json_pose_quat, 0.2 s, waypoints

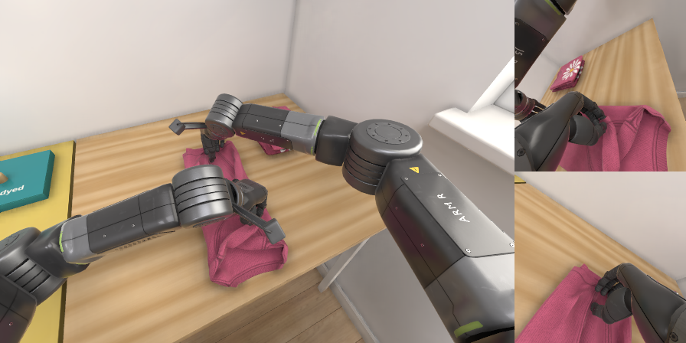R 679 21 17, -1 9 -100, 98 20 1, 21, tips 15 29 124, 21 65 125, 4 65 125, -13 65 121, -27 67 109. L 422 -64 42, 0 0 -100, -76 65 0, 0, tips 17 -46 121, 22 -58 126, 5 -54 124, -12 -51 121, -27 -53 109. Base. Camera 162 -16 481, 67 -14 -73, -18 -98 3
{"right": {"position": [0.679, 0.021, 0.017], "rotation": [0.033, -0.632, -0.773, -0.031], "gripper": 0.021, "thumb": [0.015, 0.029, 0.124], "index": [0.021, 0.065, 0.125], "middle": [0.004, 0.065, 0.125], "ring": [-0.013, 0.065, 0.121], "little": [-0.027, 0.067, 0.109]}, "left": {"position": [0.422, -0.064, 0.042], "rotation": [0.001, -0.416, 0.910, -0.001], "gripper": 0.000, "thumb": [0.017, -0.046, 0.121], "index": [0.022, -0.058, 0.126], "middle": [0.005, -0.054, 0.124], "ring": [-0.012, -0.051, 0.121], "little": [-0.027, -0.053, 0.109]}, "base": [0.000, 0.000, 0.000]}

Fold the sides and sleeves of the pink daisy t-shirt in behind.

{"right": {"position": [0.678, 0.020, 0.015], "rotation": [0.035, -0.633, -0.773, -0.029], "gripper": 0.022, "index": [0.021, 0.065, 0.126], "middle": [0.003, 0.066, 0.126], "ring": [-0.013, 0.065, 0.122]}, "left": {"position": [0.420, -0.065, 0.036], "rotation": [0.001, -0.418, 0.909, -0.002], "thumb": [0.018, -0.061, 0.114], "index": [0.020, -0.043, 0.120], "middle": [0.004, -0.051, 0.123], "little": [-0.027, -0.054, 0.109]}}
